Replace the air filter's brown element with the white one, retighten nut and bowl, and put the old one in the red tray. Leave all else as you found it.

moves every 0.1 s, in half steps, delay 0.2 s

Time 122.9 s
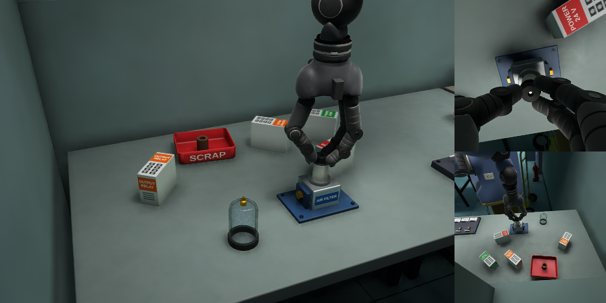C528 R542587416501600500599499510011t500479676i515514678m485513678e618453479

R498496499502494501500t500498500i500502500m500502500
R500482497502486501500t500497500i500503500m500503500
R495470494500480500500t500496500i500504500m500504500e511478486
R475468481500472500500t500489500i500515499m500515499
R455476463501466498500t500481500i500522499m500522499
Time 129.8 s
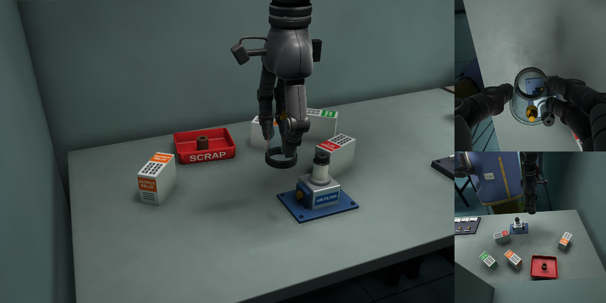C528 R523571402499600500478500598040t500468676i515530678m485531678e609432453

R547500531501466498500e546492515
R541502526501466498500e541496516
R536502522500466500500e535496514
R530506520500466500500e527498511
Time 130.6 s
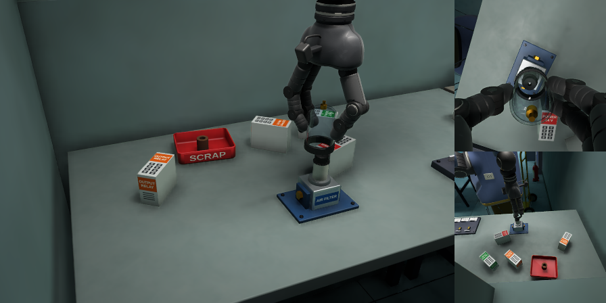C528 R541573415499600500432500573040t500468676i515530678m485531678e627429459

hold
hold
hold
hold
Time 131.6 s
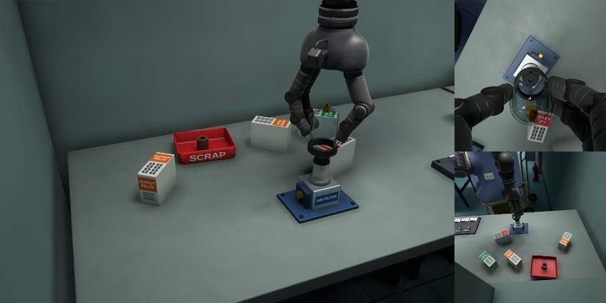C528 R543574416500600500422500563040t500468676i515530678m485531678e627429460

R498516496
R498534496
R500542497
R500540497e474518508
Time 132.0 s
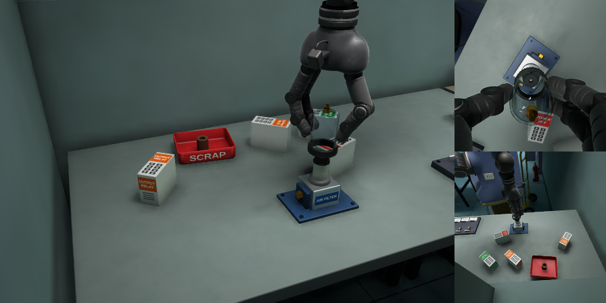C528 R543576416499600500422500563040t500468676i515530678m485531678e626430460

R501540496
R500536497
R501528498
R501518498
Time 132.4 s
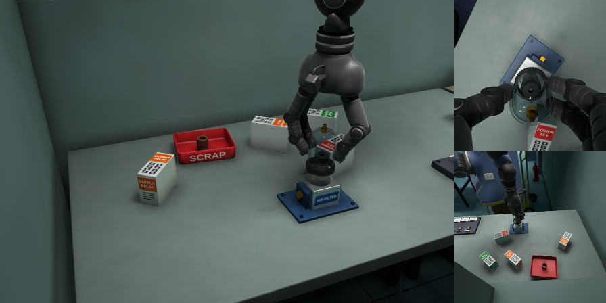C528 R542585415500600499422500563040t500468676i515530678m485531678e620434462

R500508497
hold
hold
R500500497501516498500
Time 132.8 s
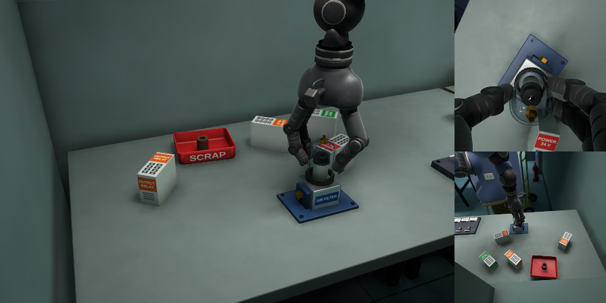C528 R543590416500600499422500563040t500468676i515530678m485531678e617437464

R500500497501536498500
R498500496500564500500e500512510
R498500496502586501500
R498500496502596501500
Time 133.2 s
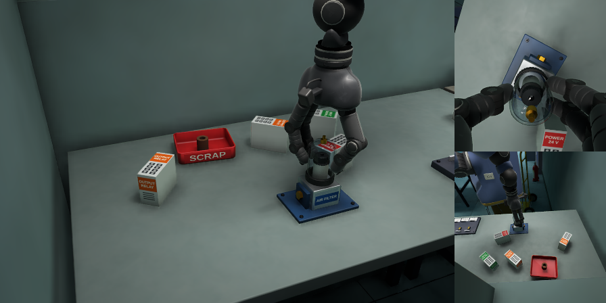C528 R543590416500600500435500576040t500468676i515530678m485531678e617438464

R497500498500598500500e498518519
R498500499500600500500
R500500497501600498500e498518516
R498500499501600498500
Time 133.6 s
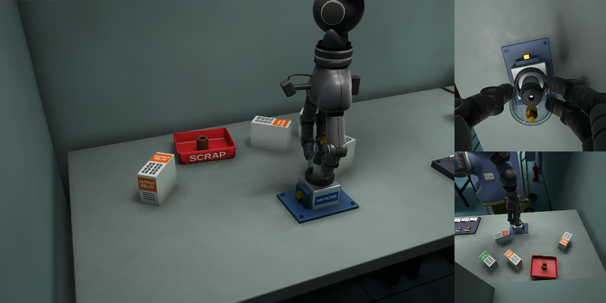C528 R542590416500600500499500600040t500468676i515530678m485531678e617440467

R498500499502598501500e501518516
R500500497502598501500
R500500497500600500500e499516514
R500500497501600498500
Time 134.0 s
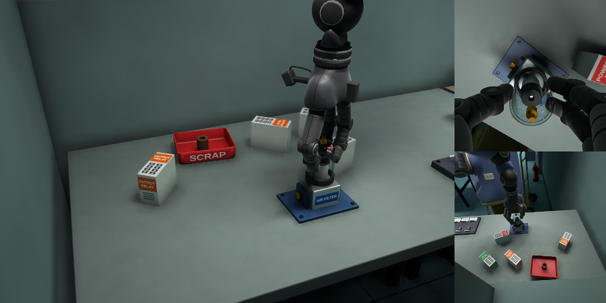C528 R542590416499600500566500575040t500468676i515530678m485531678e617444470

R500500497501598498500
R500500497501598498500e499520517
R501500498502598501500
R501500498502598501500e500516513
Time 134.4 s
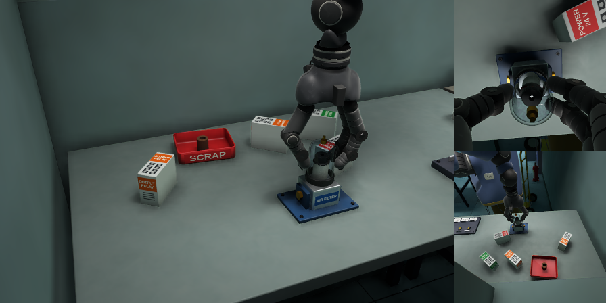C528 R542590416500600500599500512040t500468676i515530678m485531678e617447473

R501500498501598498500
R500500497501598498500e499518514
R500500497500598500500
R501500496500598500500e502518514
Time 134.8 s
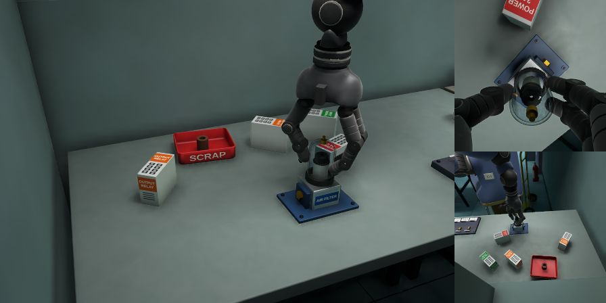C528 R542590416500600500582500443040t500468676i515530678m485531677e617450475

R501500496500598500500
R501500496501598498500e499516514
R501500496501598498500
R501500496500598500500e500518513
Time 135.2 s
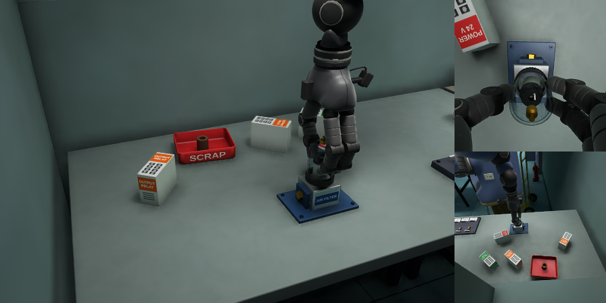C528 R542590416500600500522500403040t500468676i515530677m485531677e617453478

R501500496500598500500
R501500496500598500500e502518511
R501500496500598500500
R501500496502598501500
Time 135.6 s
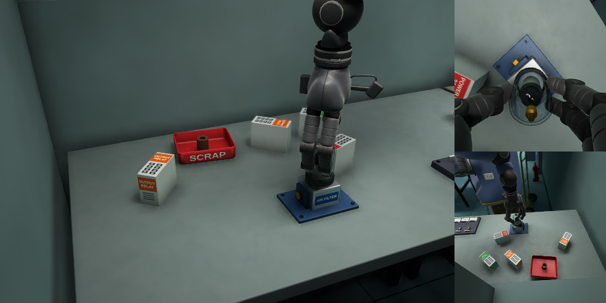C528 R543590416500600500452500412040t500468676i515530677m485531677e617456480

R499500494500596500500e498516509
R499500494500598500500
R499500494500598500500
R499500494500598500500e499518512
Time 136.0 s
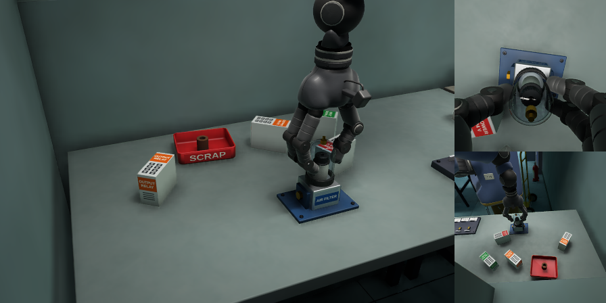C528 R543590416500600500406500467040t500467676i515530677m485531677e617459482

R498500496500576500500
R500500497501536498500
R500500497
R500500497500500500500
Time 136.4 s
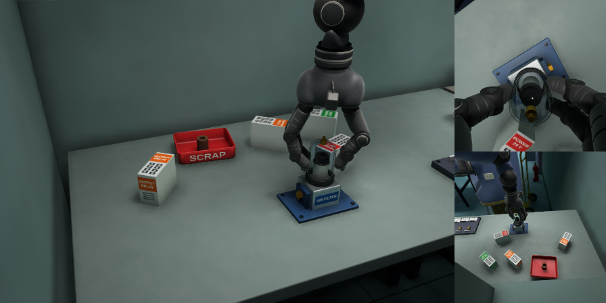C528 R543590416500600500404500527040t500468676i515530677m485531677e616462484

hold
R500498497
hold
hold
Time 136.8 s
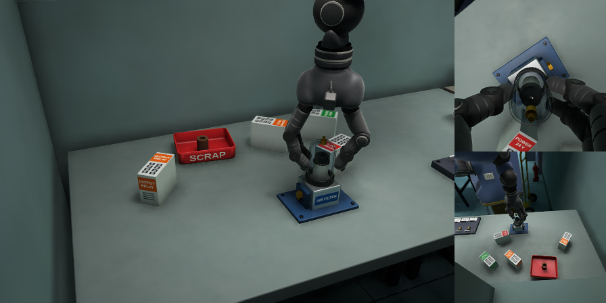C528 R543590416500600500404500528040t500467676i515530677m485531677e616462484

Rt500515496i500491498m500491499
hold
R500498497
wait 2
R500500497t500510498i500493499m500493499
Rt500503500i500498500m500498500
R500500497500496500500t500499500i500501500m500501500
R500502497500488500500t500498500i500502500m500502500
R500500497500456500500t500497500i500503500m500504500
R500500497500422500500t500496500i500504500m500504500e499492492
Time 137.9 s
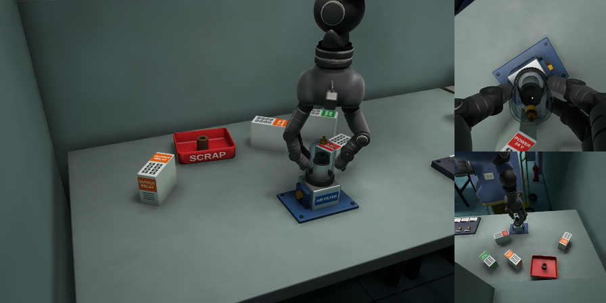C528 R543590416499600500403500526043t500466677i515531678m485532678e617462484

R500498497500406500500
R500496497500404500500i500503500m500502500
R498496499500404500500e503488492
R498496499500404500500m500501500
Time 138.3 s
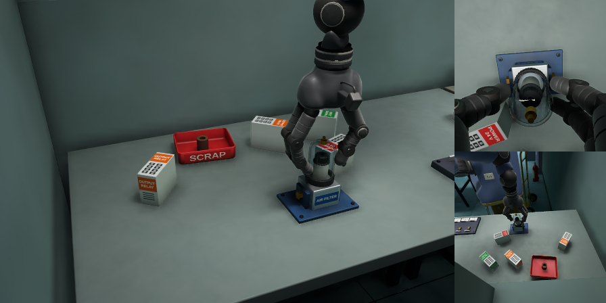C528 R543590416500600500405500470051t500462677i515535678m485536678e617460483

R498496496500404500500e502486491
R500498497500404500500
R500498497500404500500e502490494
R500498497500404500500
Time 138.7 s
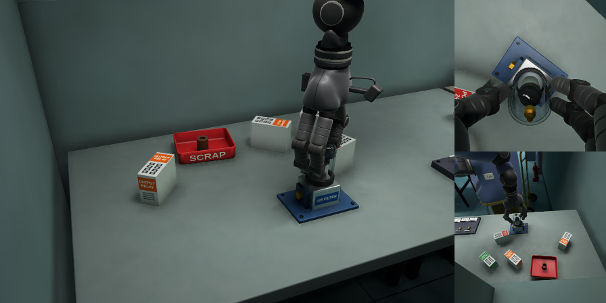C528 R542590416500600500448500414052t500462677i515536678m485537678e617457481

R500498497500404500500e500486490
R500498497500404500500
R500498497500404500500e502488491
R500498497500404500500
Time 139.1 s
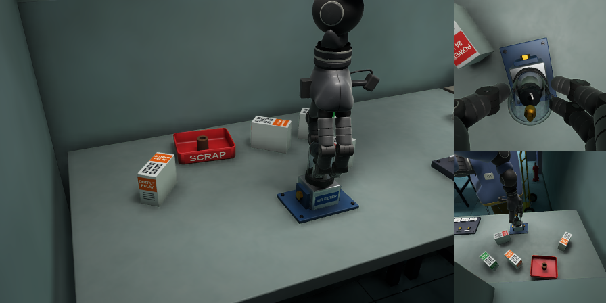C528 R542590416500600500517500402052t500462677i515536678m485537678e617454479

R500496497500406500500e502488491
R500498497500406500500
R500498497500404500500e502488491
R500498497500404500500
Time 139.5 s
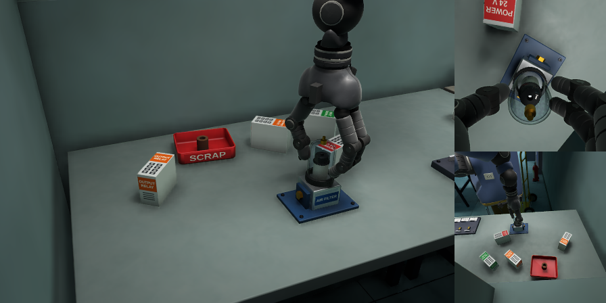C528 R542590416500600500578500437052t500462677i515536678m485537678e617451477

R500496497500404500500e503486490
R500498497500404500500
R500498497500404500500e503488490
R500498497498404499500
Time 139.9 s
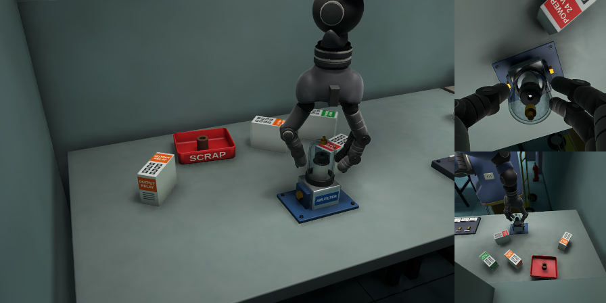C528 R542590416500600500600500504052t500462677i515536678m485537678e617448474

R500498497498406499500e504488491
R501498498500406500500
R500498497500404500500e502488491
R500498497500404500500
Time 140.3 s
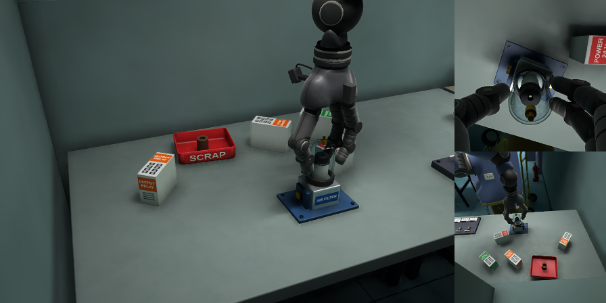C528 R542590416500600500573500568052t500462677i515536678m485537678e617445471

R500498497500404500500e502488491
R500498497499404502500
R500498497498404499500e503488492
R501498498498406499500
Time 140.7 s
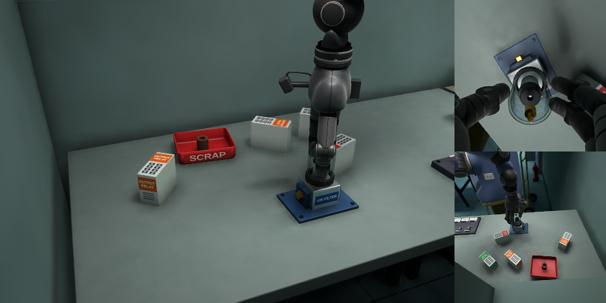C528 R542590416500600500510500600052t500462677i515536678m485537678e617442468

R500498497500404500500e501486488
R498498499500404500500
R500496497500416500500e501488488
R498498496500452500500
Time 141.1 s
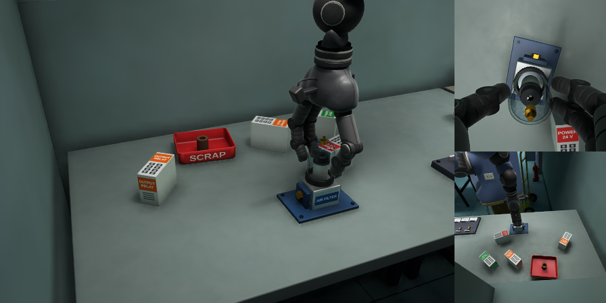C528 R543590416500600500442500581052t500462677i515536678m485537678e617439466

R500498497
hold
hold
Rt500505500i500495500m500495500
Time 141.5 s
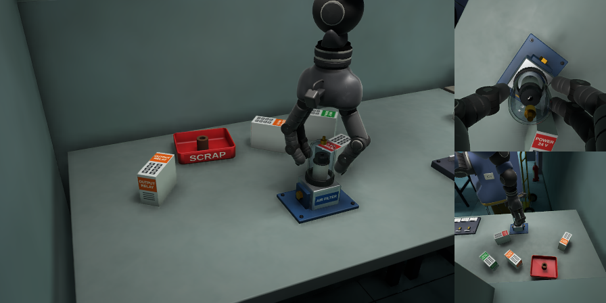C528 R542590416500600500420500560052t500462677i515536678m485537678e617437464

R500498497500500500500
Rt500505500i500495500m500495500
Rt500499500i500495500m500495500
Ri500495500m500495500
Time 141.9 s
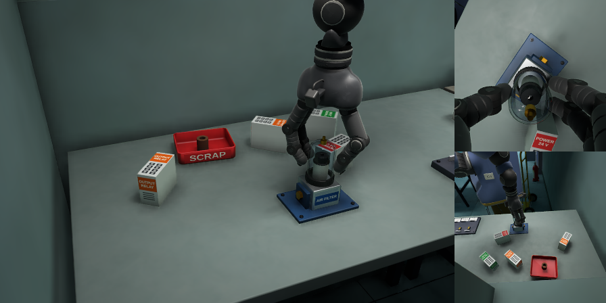C528 R542590416500600500420500560046t500465677i515533678m485533678e617437464

Rt500503500i500499500m500499500
Rt500513497i500494498m500494498
Rt500522494i500487496m500487496
R500498497500508500500t500525491i500483494m500483494
R500498497500534500500t500524492i500483495m500483495
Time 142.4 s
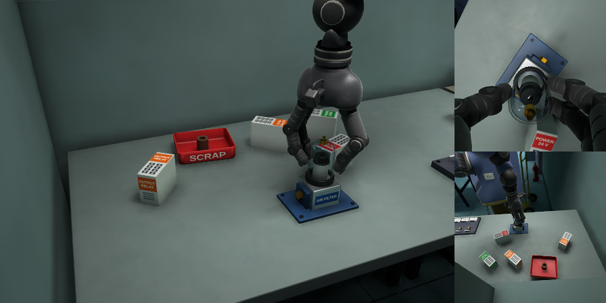C528 R542590416500600500420500561042t500466677i515530678m485530678e617437464

R498498499500560500500t500524492i500482495m500482495e502510511
R498498499500580500500
R498498496502590501500
R500498497503596500500e499516514
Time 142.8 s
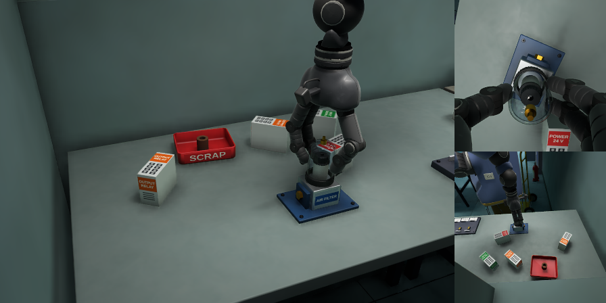C528 R543590416500600500443500582040t500467676i515530678m485529678e617438465

R498498499501596498500
R498498499500596500500e501514516
R498498499502596501500
R500498497502598501500
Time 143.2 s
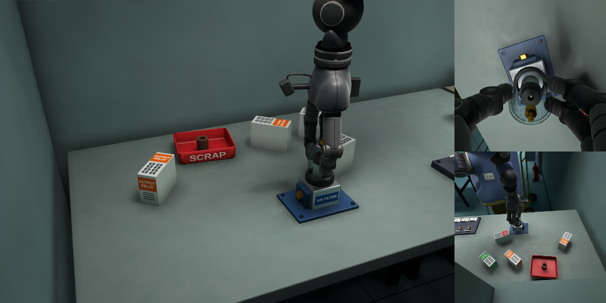C528 R542590416500600500509500600040t500467676i515530678m485530678e617442468

R498498499500598500500e503518515
R498498499501596498500
R500498497501594498500
R500498497502596501500e502516514
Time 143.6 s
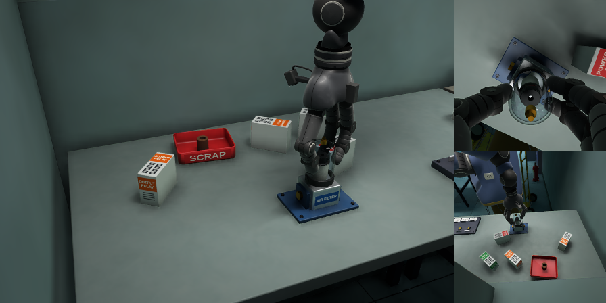C528 R542590416500600500573500568040t500467676i515530678m485530678e617445471

R501498498502596501500
R501498498501596498500e499514512
R501498498501596498500
R501498498501596498500e500516513
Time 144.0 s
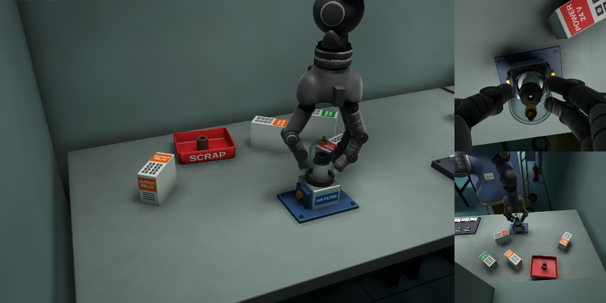C528 R542590416500600500600500504040t500467676i515530678m485530678e617448474

R501498498500596500500
R502498497500584500500e502514511
R501498496501562498500
R501498496501546498500
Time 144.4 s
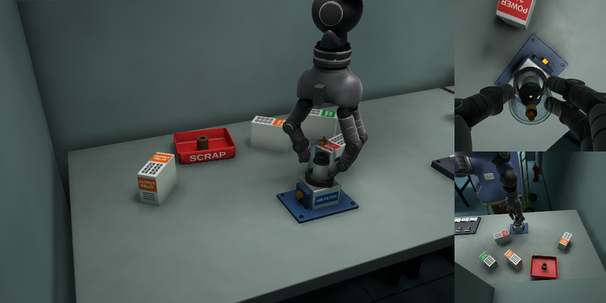C528 R542590416500600499578500438040t500467676i515530678m485530678e617451476

R501498496500540500500
R502498497500540500500
R501498496501538498500
R501498496501538498500e499504502
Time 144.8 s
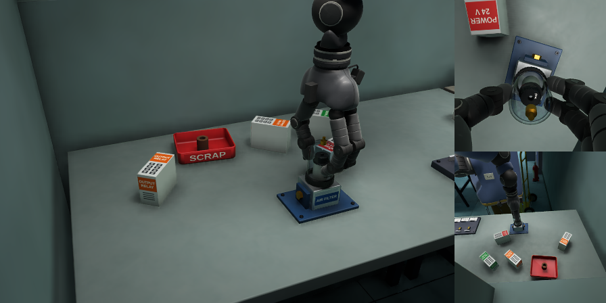C528 R542590416500600500552500414040t500467676i515530678m485530678e617453478

R501498496500538500500
R501498496500538500500
R501498496500540500500
R501498496501540498500e499504504
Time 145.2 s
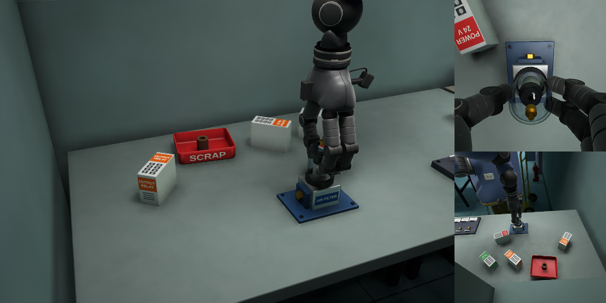C528 R542590416500600500525500403040t500467676i515530678m485530678e617454478

R501498496501538498500
R501498496500538500500
R501498496500538500500
R501498496500538500500e499506504
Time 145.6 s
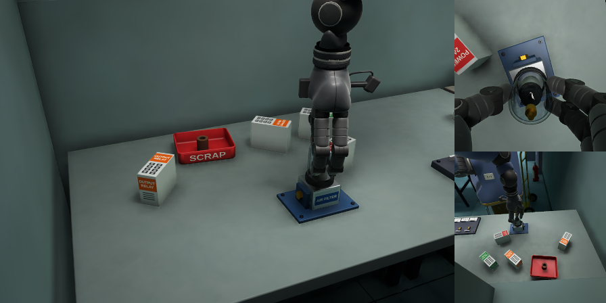C528 R542590416500600500495500400040t500467676i515530678m485530678e616455479

R501498496501540498500
R501498496501540498500
R501498496500538500500
R501498496500538500500
